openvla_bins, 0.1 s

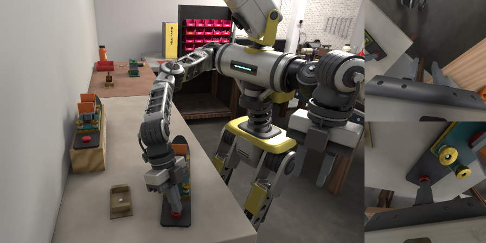R -15 224 648, 26 95 19, 61 -31 73, 0. L 256 106 496, -3 90 43, 75 30 -59, 34. Base. Camera 514, 3 -91 -42

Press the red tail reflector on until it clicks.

128 126 127 128 128 128 1 128 128 128 128 128 128 79 128 128 128
